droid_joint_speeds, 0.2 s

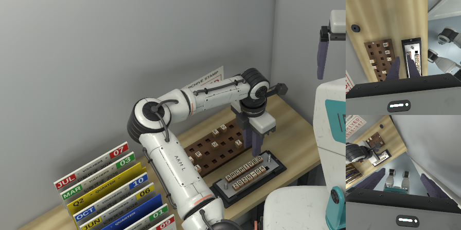R joints 145 0 -119 52 149 -107 46, 440 -32 1188, 0 0 -100, 0 -100 0, 128. L joints 111 37 -116 98 106 -75 4, 475 184 849, -1 -1 -100, -77 -64 1, 26. Torso joints 269. Camera -490 200 2149, 63 13 -76, 10 -99 -9

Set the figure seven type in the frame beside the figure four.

[0.00, -0.01, 0.00, -0.01, 0.00, 0.00, 0.00, 0.00, -0.21, 0.00, 0.02, -0.58, -0.02, -0.05, -0.53, 0.80, 0.000]
